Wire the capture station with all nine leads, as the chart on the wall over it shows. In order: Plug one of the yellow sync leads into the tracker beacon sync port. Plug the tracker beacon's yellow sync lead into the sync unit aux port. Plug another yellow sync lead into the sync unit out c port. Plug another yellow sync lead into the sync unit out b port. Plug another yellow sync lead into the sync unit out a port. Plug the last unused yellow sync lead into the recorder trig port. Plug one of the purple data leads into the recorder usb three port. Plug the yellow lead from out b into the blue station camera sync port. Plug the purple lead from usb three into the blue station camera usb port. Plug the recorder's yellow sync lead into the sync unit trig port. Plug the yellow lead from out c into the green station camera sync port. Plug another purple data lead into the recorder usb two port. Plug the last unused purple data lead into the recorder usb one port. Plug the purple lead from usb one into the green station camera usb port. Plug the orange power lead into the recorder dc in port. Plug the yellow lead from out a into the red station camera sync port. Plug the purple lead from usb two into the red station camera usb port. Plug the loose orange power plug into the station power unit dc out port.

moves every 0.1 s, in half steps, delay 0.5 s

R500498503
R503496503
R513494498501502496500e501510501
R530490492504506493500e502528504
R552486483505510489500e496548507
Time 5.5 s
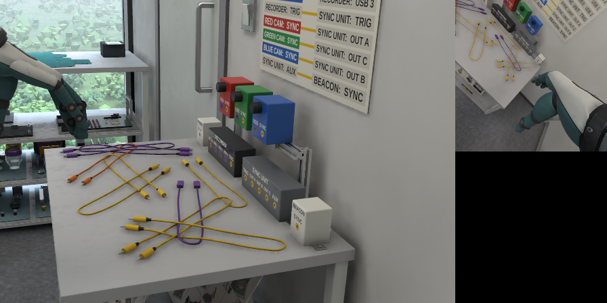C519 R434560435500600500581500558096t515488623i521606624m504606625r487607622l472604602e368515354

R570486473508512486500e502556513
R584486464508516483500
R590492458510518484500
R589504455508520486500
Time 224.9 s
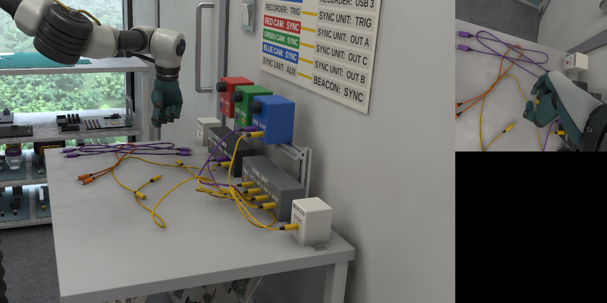C519 R455601588490589455490544589007t518531607i518563608m506543574r490540566l478539559e418532525

R493508444516428512500
R494510442516428512500
R494514439514426514500
R496516441513426512500
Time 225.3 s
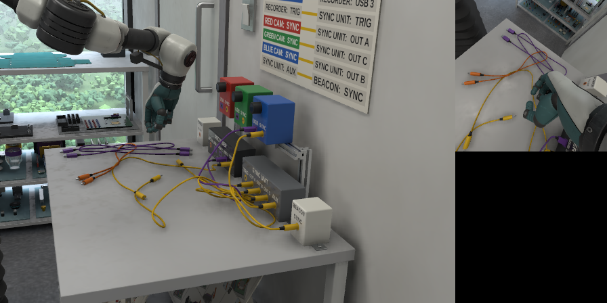C519 R455603579497592460451533581007t518531607i518563608m506543574r490540566l478539559e420529524

R497518439510426510500
R499518441509426508500
R500520439506426508500
R499524441503424508500
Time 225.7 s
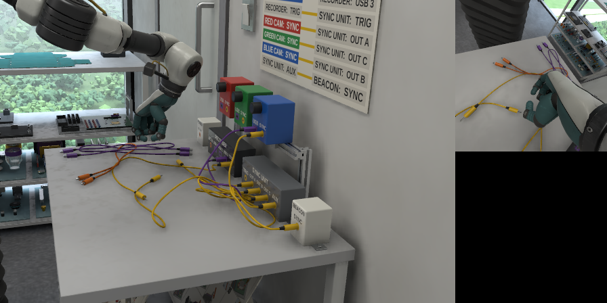C519 R454606567506596473412518545007t518531607i518563608m506543574r490540566l478539559e420527522

R499528441500424508500
R500528442497424509500
R500526450497434509500
R499520460496446507500
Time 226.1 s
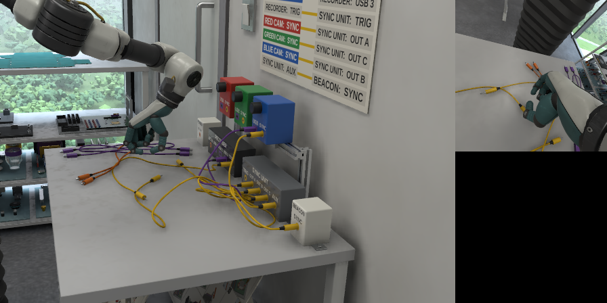C519 R455611555511598484401510497007t518531607i518563608m506543574r490540566l478539559e418530521

R498514470494460506500
R497508480496472504500
R497502492
hold
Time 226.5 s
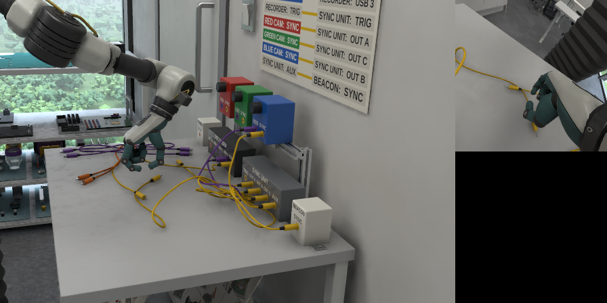C519 R455616545511599489411505454007t518531607i518563608m506543574r490540566l478539559e415534520

R499496501
hold
hold
hold
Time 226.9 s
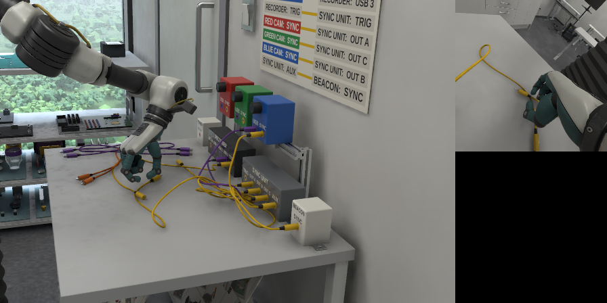C519 R455619540509599490426500433007t518531607i518563608m506543574r490540566l478539559e411539519

R499496501500498500500
R497496503
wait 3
R491506497501502501500
R483516495503504503500
R476522491503506503500
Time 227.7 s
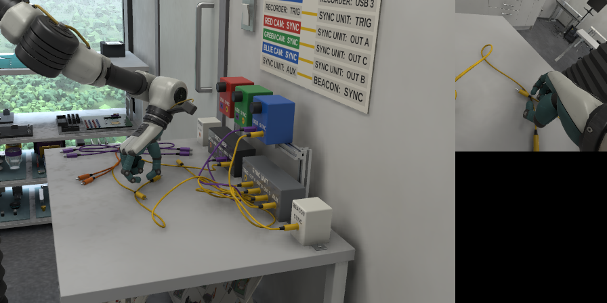C519 R455619540509599490427500432007t518531607i518563608m506543574r490540566l478539559e411539519

R477522492503504503500
R484522496503502503500
R493520499
R497514500
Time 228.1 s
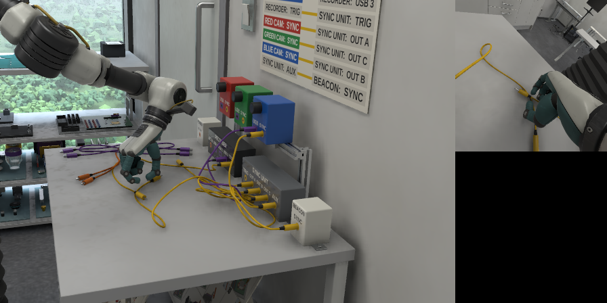C519 R454621539508599491426500433007t518531607i518563608m506543574r490540566l478539559e411540518

R497510500
R499506501
R499502501
hold
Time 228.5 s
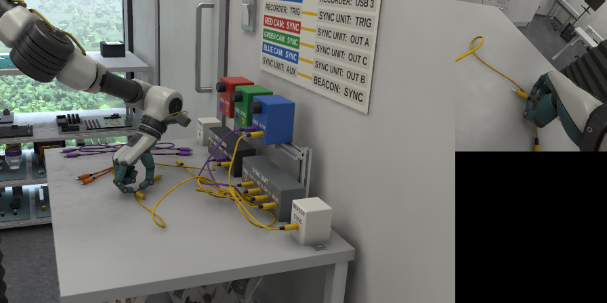C519 R451626538506600492425500434007t518531607i518563608m506543574r490540566l478539559e408543518

hold
Rt499504500i500495500
hold
Rt500504500
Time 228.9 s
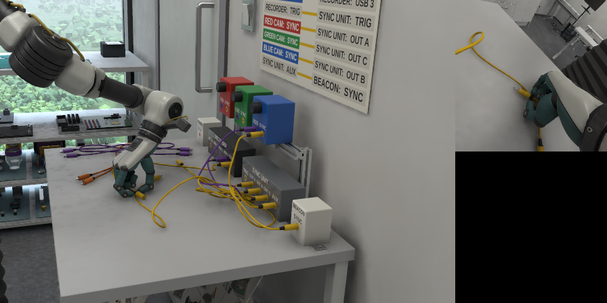C519 R451628538506600492425500434006t518532606i518563607m506543574r490540566l478539559e407545520

Ri500496501
R496500502i500496501
Rt500496501i500496501
Rt500496500i501495500
Ri501495500
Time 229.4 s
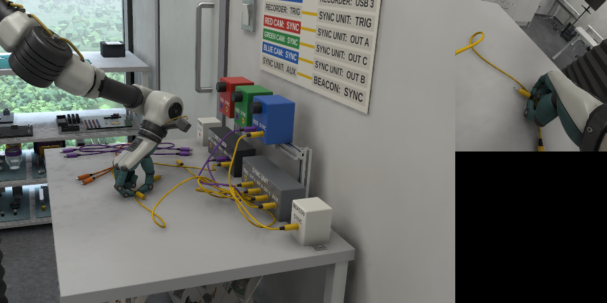C519 R451628538506599492425500434001t517535606i518559607m506543574r490540566l478539559e407545520

Ri501496500
Ri500501500
Rt500504499i500497499m500500499
Rt501509497i501493496m500500497r500500497l501500497
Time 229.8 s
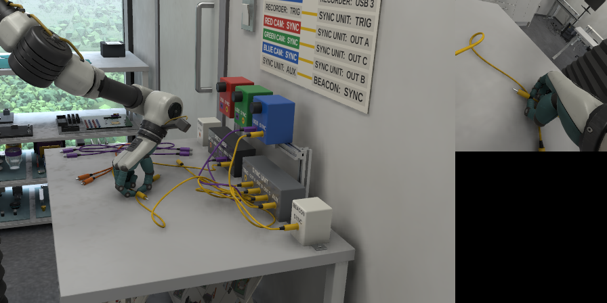C519 R451628538506599492425500434000t517535606i519555608m506543574r490540566l478539559e407545520

Rt501511495i501490494
Rt501511495i502490494m500500497r500500497
Rm500500497r500500497l501501498
Rm500500497l501501498
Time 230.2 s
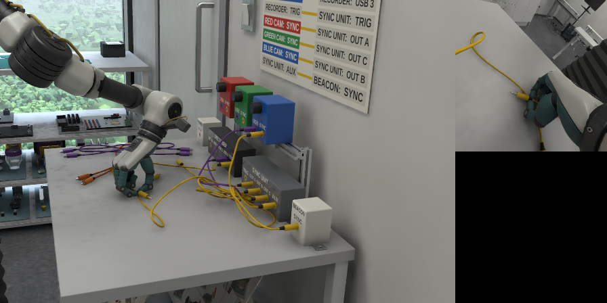C519 R451628538506599492425500434000t518532606i520552607m506543574r490540566l478539559e407545520

R499496501m500500497r500500497l500500498
R497492503m500500497r500500497l500500498
R496486502
R497480500t501507497i501493496m500500497r500501498l500501498
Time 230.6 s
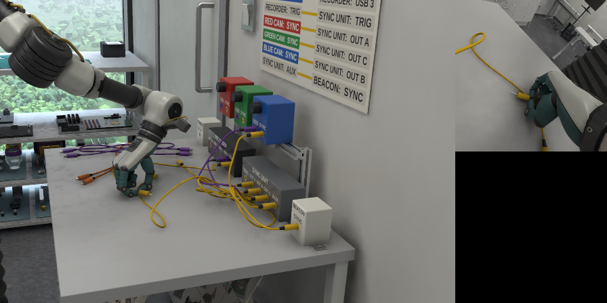C519 R451628538506599492425500434000t517536605i520551607m506543570r490540562l479539556e407545520

R499478501t501504499i501495498r500501498l500501498
R499476501m500501498
R499480501t501505498r499501499l500501499
R500486500m500501499
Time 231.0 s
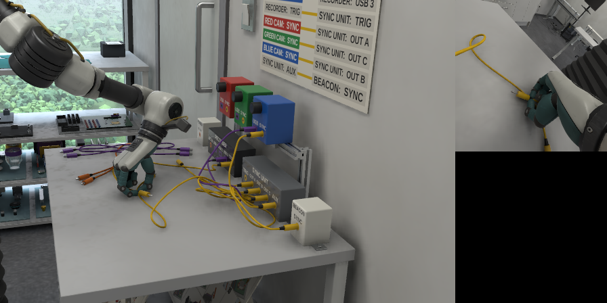C519 R451628538506600492425500434000t517536605i519551607m506544566r490540559l479540554e408544519

hold
Rr500502499
hold
hold
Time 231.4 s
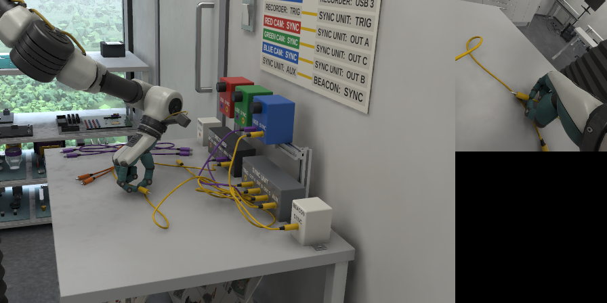C519 R450625538506600492425500434000t517535606i519551608m506544564r490541557l478541552e409541517

hold
hold
hold
hold
